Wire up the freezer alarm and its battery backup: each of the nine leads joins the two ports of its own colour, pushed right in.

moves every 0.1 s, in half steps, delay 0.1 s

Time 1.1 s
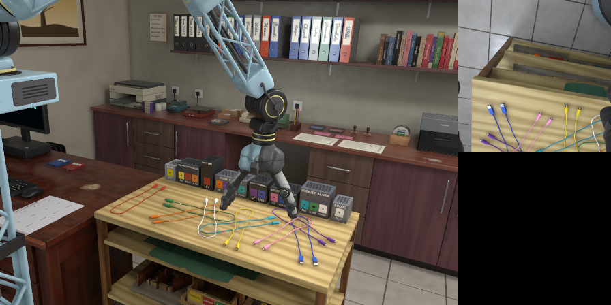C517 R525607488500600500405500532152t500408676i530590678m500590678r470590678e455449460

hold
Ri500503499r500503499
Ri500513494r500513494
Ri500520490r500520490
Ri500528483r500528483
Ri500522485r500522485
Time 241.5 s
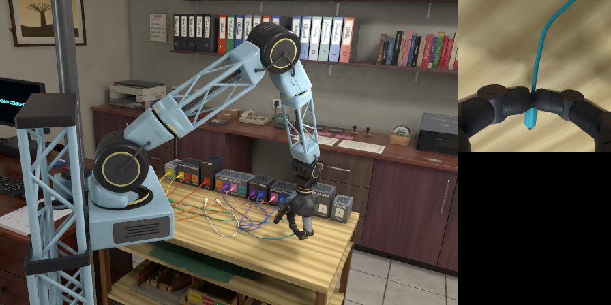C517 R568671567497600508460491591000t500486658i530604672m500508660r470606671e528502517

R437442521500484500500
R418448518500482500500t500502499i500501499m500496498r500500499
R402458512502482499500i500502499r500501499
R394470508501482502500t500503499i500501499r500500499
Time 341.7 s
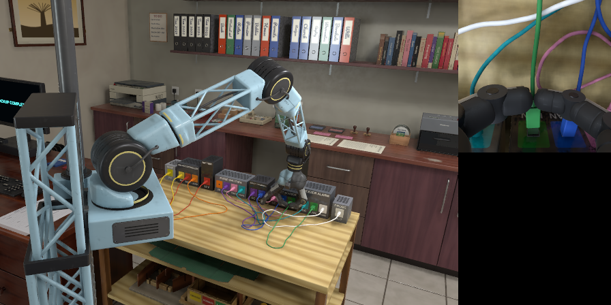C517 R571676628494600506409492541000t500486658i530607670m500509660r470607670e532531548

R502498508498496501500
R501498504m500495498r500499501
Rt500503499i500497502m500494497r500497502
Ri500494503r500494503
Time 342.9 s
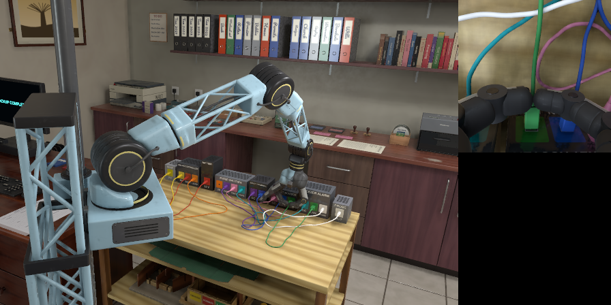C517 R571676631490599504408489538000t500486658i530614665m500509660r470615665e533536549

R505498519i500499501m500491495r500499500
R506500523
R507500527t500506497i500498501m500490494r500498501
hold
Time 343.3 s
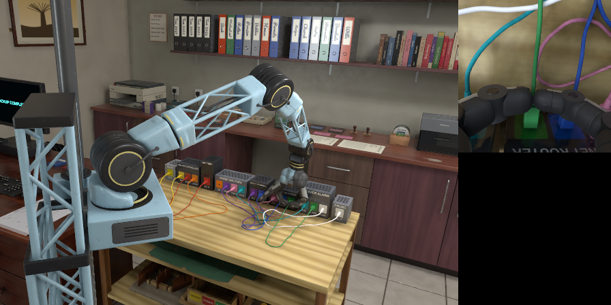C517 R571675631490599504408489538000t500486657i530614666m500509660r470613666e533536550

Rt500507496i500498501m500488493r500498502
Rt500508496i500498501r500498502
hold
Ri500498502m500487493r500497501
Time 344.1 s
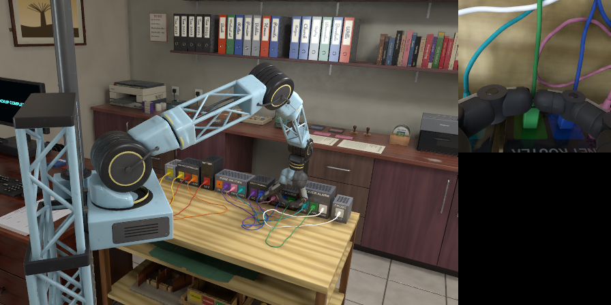C517 R571676632490599504408489538003t500485657i530618663m500511659r470618663e533535549

R498496501t500494501i500507494m500508501r500507494
R498496501t500495501m500504501
R501496498m500501500
Rt500499500
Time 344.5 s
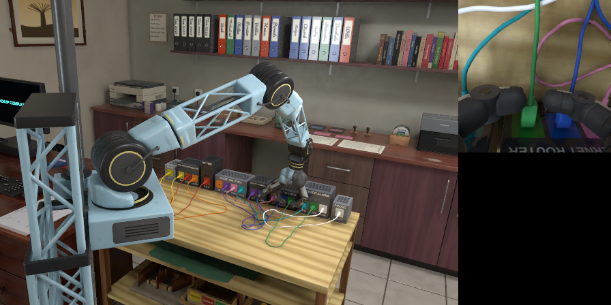C517 R571675632490599504408489537016t500479658i530624657m500518660r470624657e533535549

Rt500501500
hold
R498498501
R498492501t500501500
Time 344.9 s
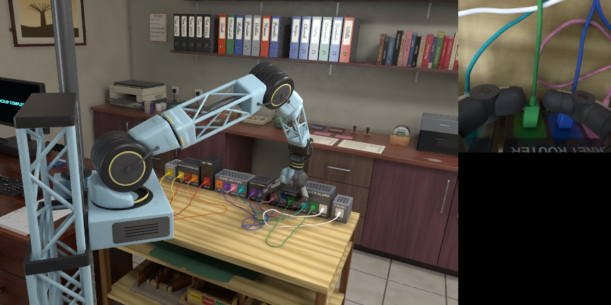C517 R571675631490599504408489538015t500479658i530624657m500518660r470624657e533535549

R499482498t500498500m500502500
R496468493
R489456489500496500500m500502500
R473450485500488500500
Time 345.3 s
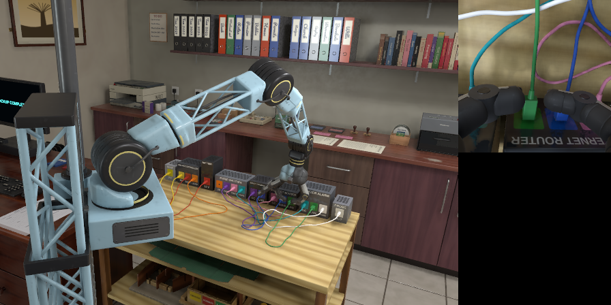C517 R570670630490599504408489537018t500478658i530624657m500520660r470624657e533532548

R456448483500478500500
R434458479501466502500
R419470477498458501500
R404484476498452501500
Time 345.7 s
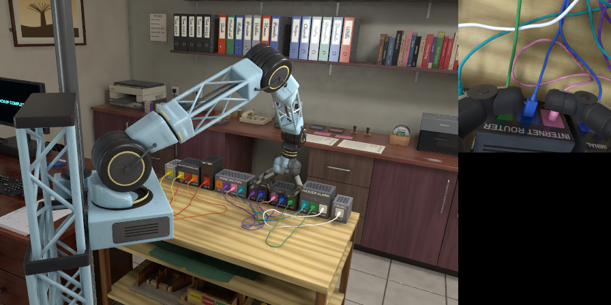C517 R558660626490599502402490515019t500478658i530624657m500520660r470624657e528518542

R392492478498446501500
R388498477498444501500
R387500475498444501500
R386500477501444502500
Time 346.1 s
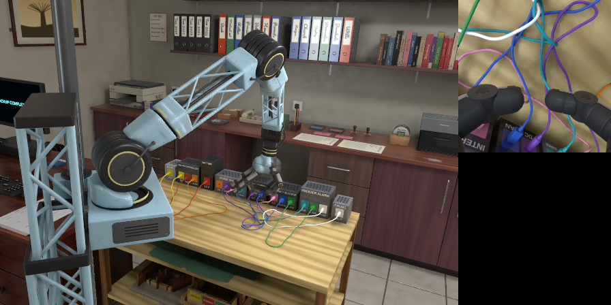C517 R538659622491600498402490481019t500478658i530624657m500520660r470624657e525512541

R385500475499444502500
R388500477498446501500
R386500477498446501500
R386500477500444500500
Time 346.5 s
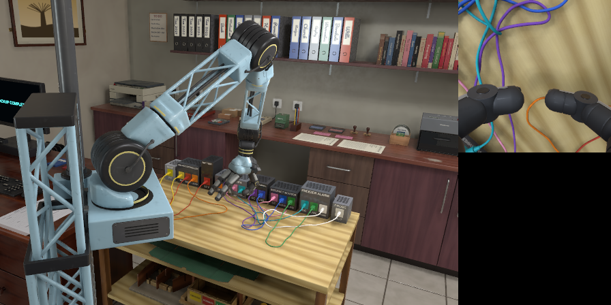C517 R511659616493600494420490440019t500478658i530624657m500520660r470624657e517504543

R387500475501444502500
R387500475501446502500
R386500477498446501500
R386500477498444501500
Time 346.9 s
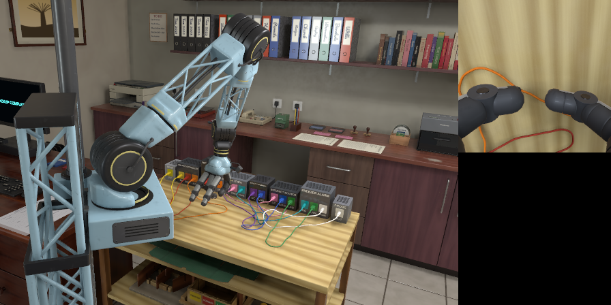C517 R488659611496600492450491414019t500478658i530624657m500520660r470624657e510500547

R386500477500444500500
R387500475501444502500
R385500475501446502500
R388504477498446501500
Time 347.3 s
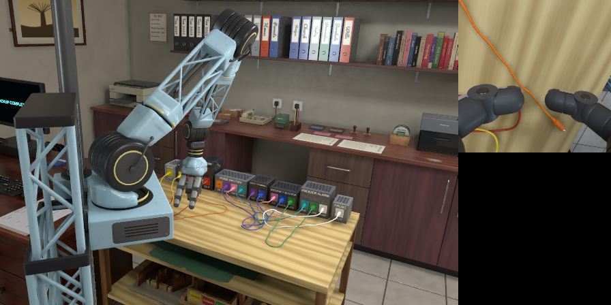C517 R468659607499600491483491402019t500478658i530624657m500520660r470624657e504498552

R390508476500446500500
R399516478500450500500
R411524479501454502500
R429532484499462502500
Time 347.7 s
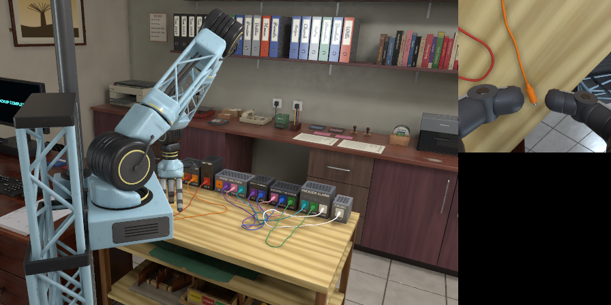C517 R444662601503600492525491403020t500478658i530624657m500520660r470624657e492499564

R445538488500468500500
R462536492500478500500
R476530494500486500500
R491516496501494502500
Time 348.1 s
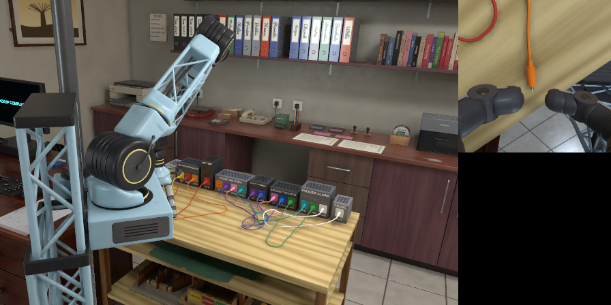C517 R435670600504600492541491409020t500478658i530624657m500520660r470624657e487504573

R498506499
R500500500500500500500
hold
hold
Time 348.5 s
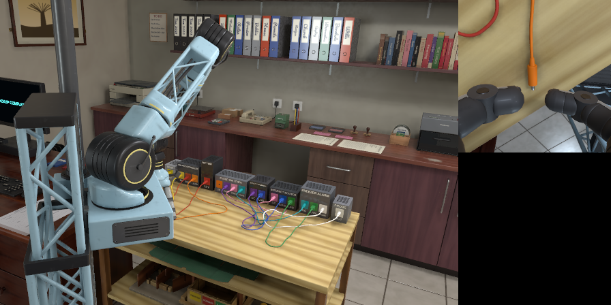C517 R434671600504600492542491410020t500478658i530624657m500520660r470624657e487505574

R509514502t500503500m500498500
R516528506t500502500
R521542509500502500500t500504499i500497503m500495498r500498502
R521548509t500502500i500501500m500498500r500501500
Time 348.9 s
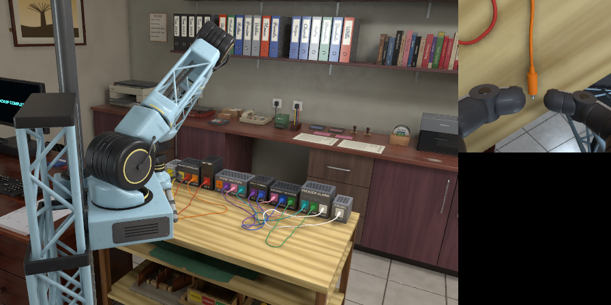C517 R437676601504600492542491410015t500480658i530624657m500518660r470624657e488509576

R516546504t500502499i500499501m500496498r500499502
R509540504t500500501i500501499m500500501r500501500
R503528503i500501499
R502520499i500504496
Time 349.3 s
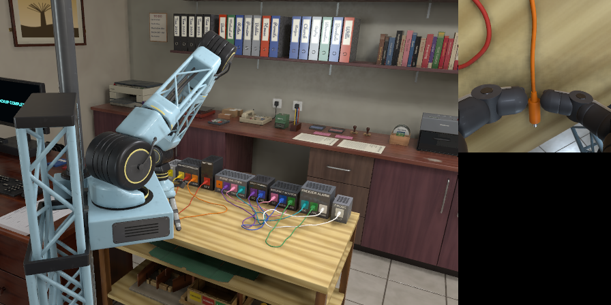C517 R439684602504600492541491409012t500481658i530622660m500516660r470624658e489515580

hold
R501506498
hold
Ri500504496
Rt500500502i500503497m500498500
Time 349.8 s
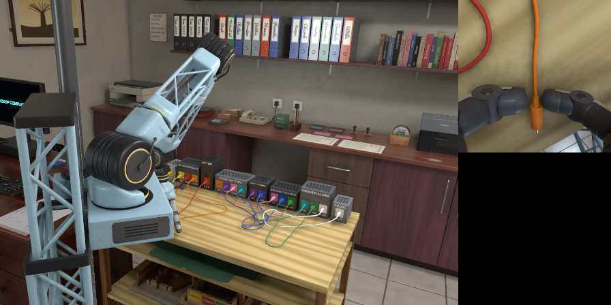C517 R439685602504600493542492409011t500482657i530622660m500516660r470625657e489516581

Rt500504501m500495500
hold
Rm500495500
Rt500502502m500495500
Rt500502502m500495500
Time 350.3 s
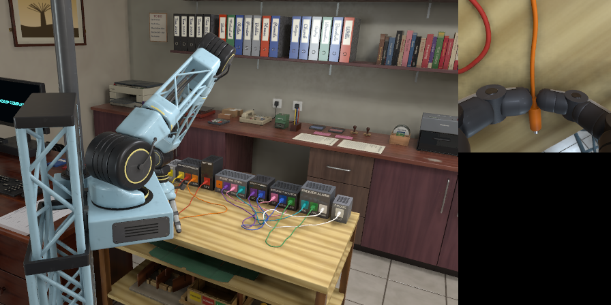C517 R439685602504600492541492409002t500486656i530621660m500511660r470625657e489516581

Rt500498501m500499499
Rt500501500i500502498m500495498r500497502
Rt500502500i500499501m500494497r500493506
R499496498t500502500i500497502r500493506
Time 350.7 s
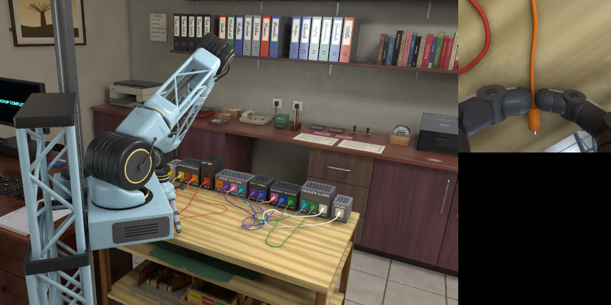C517 R439685602504600492541492409000t500486656i530620661m500509660r470622659e489516581

R499488498i500496503r500492506
R499478498r500492506
R499468498i500494504r500493505
R499460498i500493505r500492505
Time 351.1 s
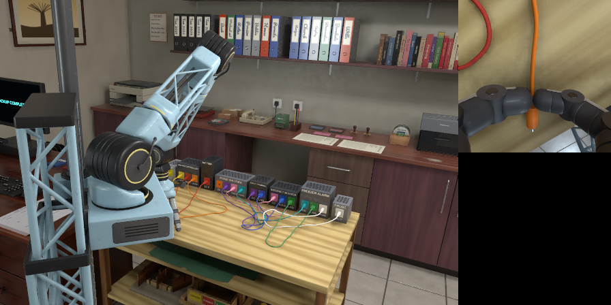C517 R439681601504600492542491409000t500485657i530615665m500508660r470612667e489512579

R500458500i500494504m500497498
R500472500i500495503
hold
hold
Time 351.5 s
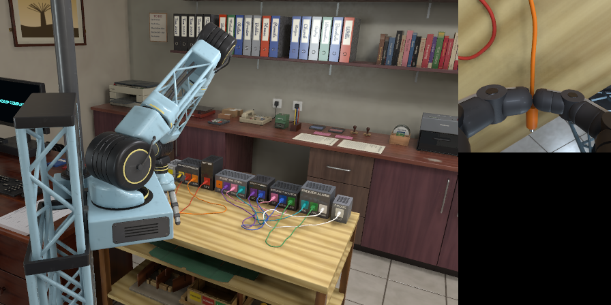C517 R439675601504600492541491409000t500485657i530608669m500508660r470607670e489508575

R500500500
R500496500500502500500
R504484505500510500500
R509472510500520500500
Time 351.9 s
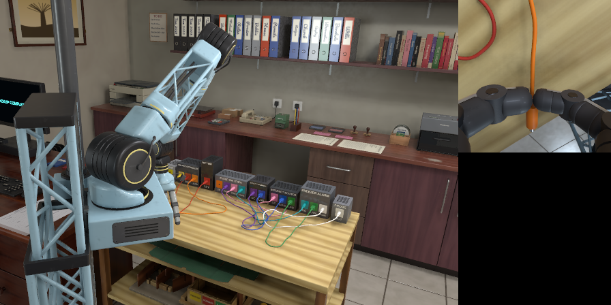C517 R440674602504600492539491408000t500485657i530607670m500508660r470607670e489507574

R513464517501530502500i500499500m500496498
R516462521501538502500t500503499i500498501r500498501
R522460529500546500500i500497502r500497502
R528460536500552500500m500495497
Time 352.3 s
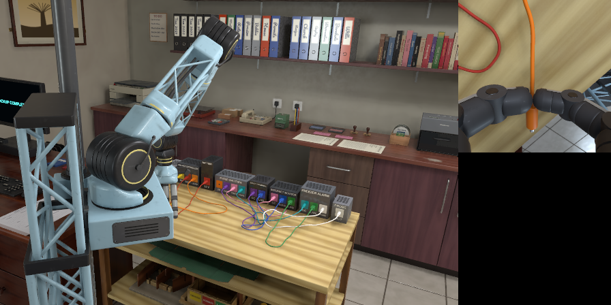C517 R443666606501600491514491401000t500486657i530606670m500508660r470605671e491502568

R535466544500554500500i500499501r500499501
R540472547500556500500i500501500r500501499
R541480551500556500500i500502499r500502499
R541484553502556499500r500503499
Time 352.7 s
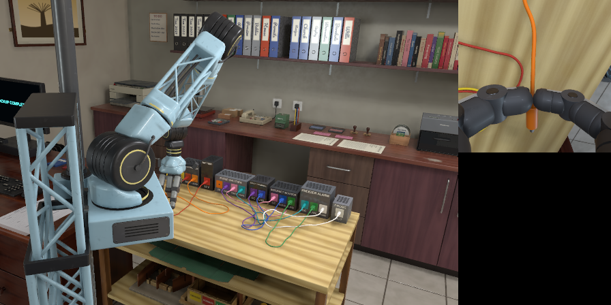C517 R450660616498600491474491404000t500486657i530606671m500508660r470605671e494500564

R541490553502556499500i500501499r500502499
R541494553502556499500
R541498553502556499500
R541500553502556499500
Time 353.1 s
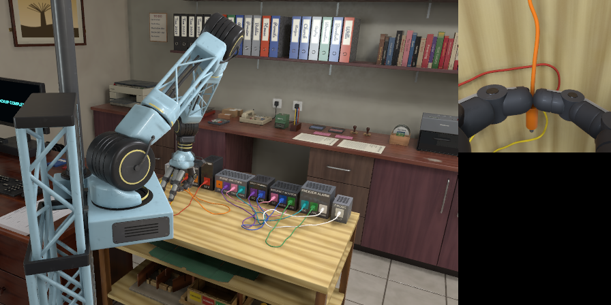C517 R459659627495600494438492422000t500486657i530607670m500508660r470607670e495501564

R541500553502556499500
R541500553500556500500
R542500555500556500500
R544502554501558498500
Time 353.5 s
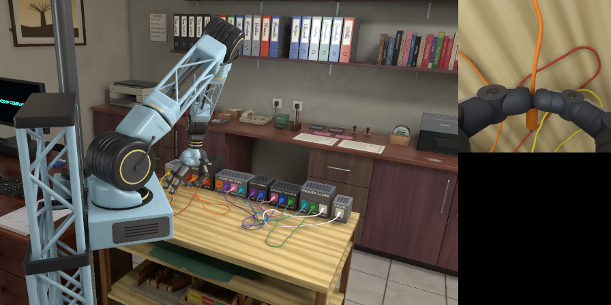C517 R468659638493600496412491454000t500486657i530607670m500508660r470607670e495504567

R541506553501556498500
R539510552502556499500
R541514551502556499500
R539518552502556499500
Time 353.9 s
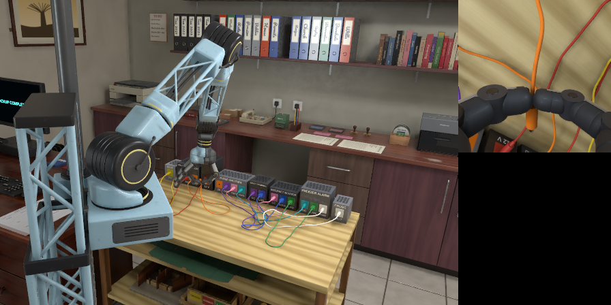C517 R476661650492600499401492493000t500486657i530607670m500508660r470607670e494508571

R534522547501552498500
R531526543501548498500
R525524537502542499500
R523526531502536499500
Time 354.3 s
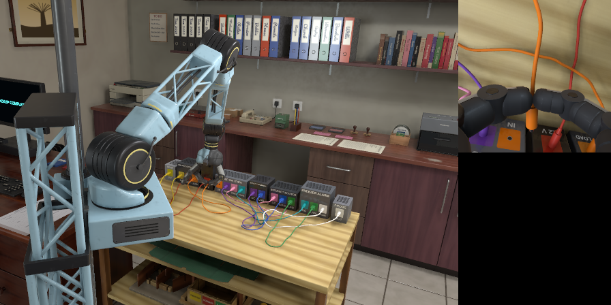C517 R483666659493600502404493528000t500486657i530607670m500508660r470607670e492514577

R522528529502524499500
R519530530500514500500
R515528525500506500500
R511522518
